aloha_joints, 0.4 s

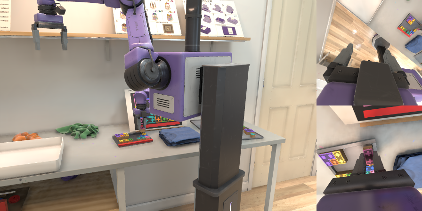R joints 73 31 83 86 50 88 51, 519 -116 59, 0 0 -100, -34 -94 0, 24. L joints 159 -16 -48 83 63 -114 -6, 442 408 539, 0 0 -100, 0 -100 0, 94. Torso joints 830. Base. Camera -539 753 526, 70 -67 -23, -69 -72 0
[2.773, -0.271, -0.843, 1.456, 1.104, -1.984, -0.102, 1.00, 1.278, 0.540, 1.455, 1.494, 0.880, 1.535, 0.898, 0.26, 0.830, 0.000, 0.000, 0.000]

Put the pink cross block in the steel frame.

[2.773, -0.272, -0.843, 1.456, 1.104, -1.984, -0.102, 1.00, 1.257, 0.528, 1.451, 1.469, 0.876, 1.511, 0.901, 0.20, 0.830, 0.000, 0.000, 0.000]
